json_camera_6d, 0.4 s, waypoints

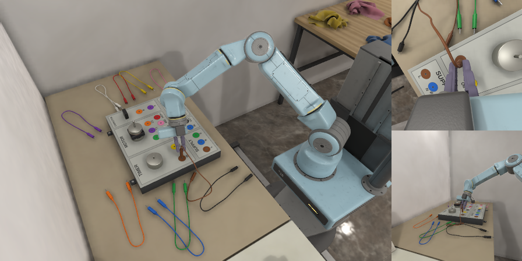R -50 64 1043, 14 95 28, -97 19 -15, 10. Base. Camera 918, -2 -67 -74
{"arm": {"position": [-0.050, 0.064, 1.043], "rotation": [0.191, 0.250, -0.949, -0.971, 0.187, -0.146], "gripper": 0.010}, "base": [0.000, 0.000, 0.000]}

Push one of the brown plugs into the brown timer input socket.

{"arm": {"position": [-0.049, 0.067, 1.048], "rotation": [0.191, 0.234, -0.953, -0.971, 0.185, -0.149], "gripper": 0.000}, "base": [0.000, 0.000, 0.000]}
